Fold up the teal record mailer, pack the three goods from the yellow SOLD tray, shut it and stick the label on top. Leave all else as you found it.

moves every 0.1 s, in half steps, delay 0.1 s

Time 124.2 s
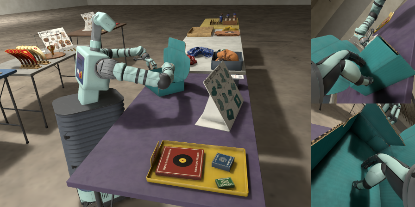C526 R510671674500600501486499599049t513510604i518570606m503574605e506623579 L488649714525591469444540572043t513489604i517434606m503432606e394623764

L509528491513514510500i501496500
L504524502516510509500
L499520506516506509500i500500499
L499510506510504507500i500502500
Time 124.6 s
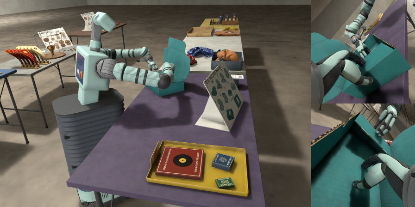C526 R510671674500600501486499599049t513510604i518570606m503574605e506623579 L490655712516595475449530581046t513489604i518430606m504431605e403624761

hold
L500500500m500502499
L501500498502498501500m500503500
hold
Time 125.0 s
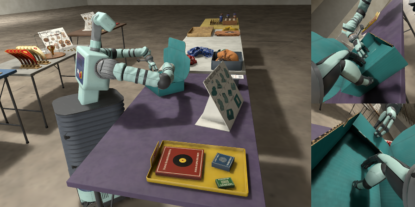C526 R510671674500600501486499599049t513510604i518570606m503574605e506623579 L489656713514597478449526582045t513489604i518432606m503432605e404623761

L500500500m500502500
hold
L502504496506502505500
L507510490517506510500m500502500
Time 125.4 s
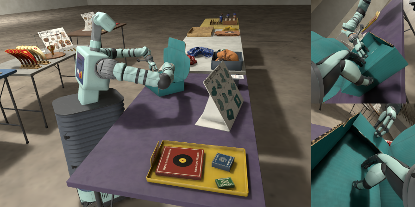C526 R510671674500600501486499599049t513510604i518570606m503574605e506623579 L489656712514597479449525582044t513489604i518432606m503432605e404622761

L510518487525508513500
L510522487524508515500
L508526488518506513500
L504530491514502508500
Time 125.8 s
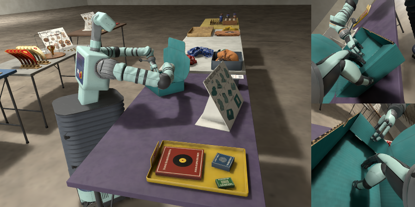C526 R510671674500600501486499599049t513510604i518570606m503574605e506623579 L491661710503600495453505588044t513489604i518432606m503433605e413619758

L502532496511500505500m500501501
L499530502
L498524504i499500499
hold
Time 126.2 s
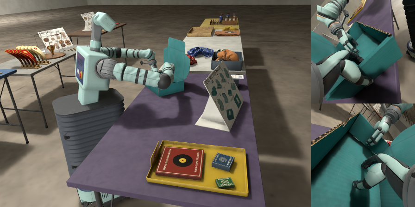C526 R510671674500600501486499599049t513510604i518570606m503574605e506623579 L491667710501600500453500588045t513489604i518432606m503432606e415620757

hold
L500500500
Lm500502500
L499500502i500506501m500501500
L499498508498500499500i501511501
L499498513496500498500t501492499i500504500m500503499
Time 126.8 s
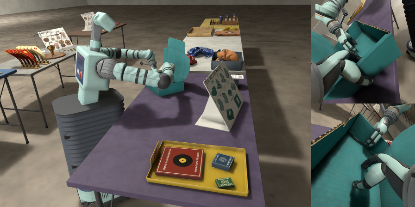C526 R510671674500600501486499599049t513511604i518570606m503574605e506623579 L491668710501600500453501588044t513489604i517434605m503432606e414621757

L499496513496500498500
L498496510496500498500t500492499i500504498m500504499
L497496507496500498500i500505499
L498494505t500497500m500504500
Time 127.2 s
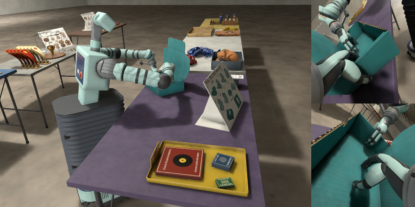C526 R510671674500600501486499599049t513511604i518570606m503574605e506623579 L491667712502600497453503588035t513482604i518435605m503434605e413622758

L498492504496500498500t500497500i500505500m500504500
Lt500496500i500506500m500505500
L499494502498500499500t500495499i500507499m500505499
L498494504498500499500t500494499i500508499m500506499
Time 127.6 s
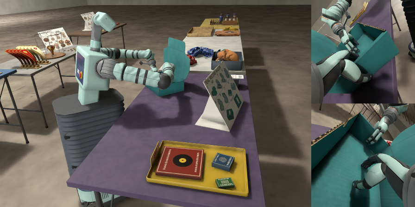C526 R510671674500600501486499599049t513511604i518570606m503574605e506623579 L490667713503600495453506588029t513478603i518437605m503436605e412622758

L498496504496500498500t500493499i499509499m500506499
Lt500493499i499509499m500506499
L498496504t501492498i499510497m500507498
L498498504499500497500t501491497i500512497m500508498
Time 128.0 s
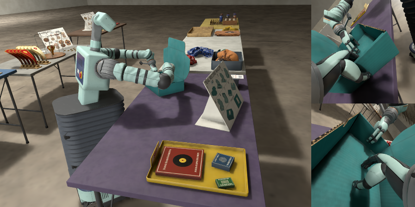C526 R510671674500600501486499599049t513511604i518570606m503574605e506623579 L490666713504600493454508588021t513473603i517440606m503439605e411622758

Lt501490497m500509498
Lt501489497i500513497
Lt501488496
Lt501487496i499514496m501509497
L500496504t501486495i499515496m501510497
hold
L499496502t502485494i499516495
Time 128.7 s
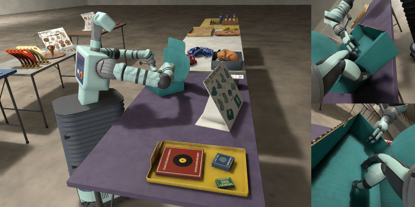C526 R510671674500600501486499599049t513511604i518570606m503574605e506623579 L490666713505600493454509588019t513473603i517441605m503440606e411623759

Lt502484494i499517495m500511497
Lt502482493m500511496
Li500518495
Lt502480492i500518494m500511496
L501494503
Lt502479491i499519494m500512496
L498492504t503477490i499520493
hold
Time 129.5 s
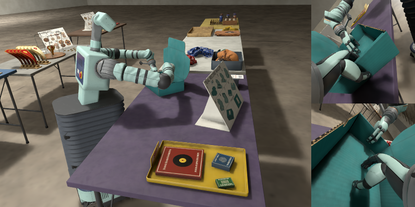C526 R510671674500600501486499599049t513511604i518570606m503574605e506623579 L490666713505600493454509588019t513473603i518442605m503441606e411623759

Lt503476489i499521492m501513495
hold
Lt503473487i500523492m501515495
Lt503472486i500522491
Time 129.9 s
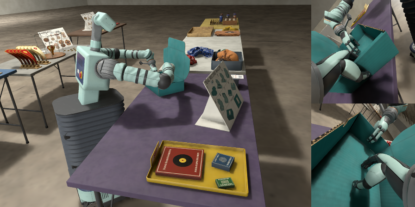C526 R510671674500600501486499599049t513511604i518570606m503574605e506623579 L490666713504600493454508588015t513471603i517444605m503443605e410623759

L500490500t504471485i499522491m501513495
L501488498t504471484m500511496
Lt504472484i500518492m500510496
Lt505471483i501519492
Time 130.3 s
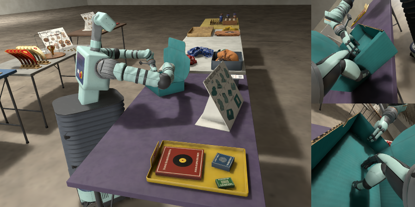C526 R510671674500600501486499599050t513509604i518570605m503574605e506623579 L490666714505600493454509588004t513467602i516451603m503450604e410622759

Lt505469481i499520491m501511495
Lt503473485i497517493m501510496
Lt502479490i498512495m500507497
L499500497t501485494i497507497m499504498
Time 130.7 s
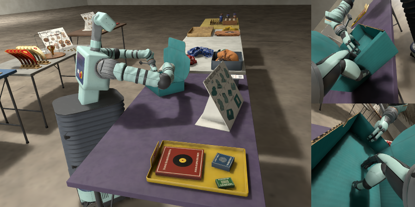C526 R510671674500600501486499599050t513509604i518570606m503574605e506623579 L490666714505600493454509588003t514468603i520452604m504451604e410622759

L499508497498500499500t500490497i497504499m499503499
L500514500496500498500t500494498i499501499m500501499
L500522500t500496499i499500500m500501500
L500530500497500501500t500498500
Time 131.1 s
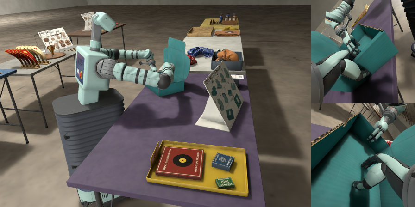C526 R510671674500600501486499599050t512509604i517570606m503574605e505623579 L490667714506599491454511588005t513469603i518451605m503450604e410624759

L500528500496500500500t501492498i500502500
L498522499496500498500t502487495i500506498m501504498e499512497
L498526499t502488496i500504499m501503499
Lt501492497i500505498
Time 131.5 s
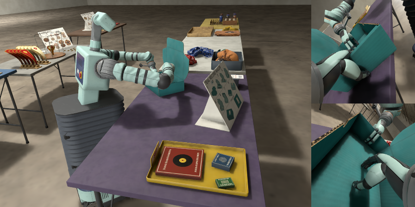C526 R510671674500600501486499599050t512510604i517570606m503574605e505623579 L490670714507599488454513588006t512469604i517452605m503451605e409626758

Li500504498m500502499
Lt501493498i500503499
Lt501491497i500503499
Lt502486495i500506498m500503499
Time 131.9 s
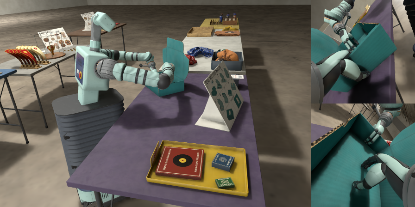C526 R510671674500600501486499599050t512510604i517570606m503574605e506623580 L491671713507599489453513588006t512471604i517453604m504452604e410626758

Lt501491497i500504498m500502499
L497522503t500499500i499500500m500501500
Lt500501500i500499500m500499500
Lt500502500i500498500m500498500
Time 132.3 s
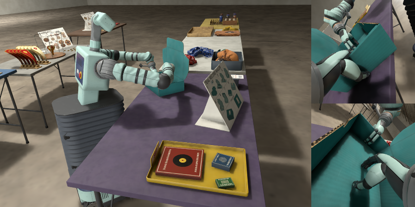C526 R510671674500600501486499599050t512510604i517570606m503574605e506623580 L491671713507599489453513588007t512471604i517452604m504452604e410626758

Lt500502500i500497500m500497500
Lt500502500i500497500m500496500
Lt501508500i500491501m500491501
Lt501515500i500485501m500486501
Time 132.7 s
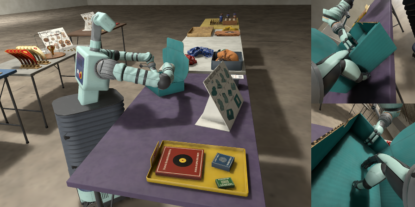C526 R510671674500600501486499599050t512510604i517571606m503575605e506623579 L491671713506599489454512588014t512475604i517449604m504448604e410626758

Lt501519500i500481501m500482501
Lt500519500i500484500m500485500
Lt500518500
Lt500517499
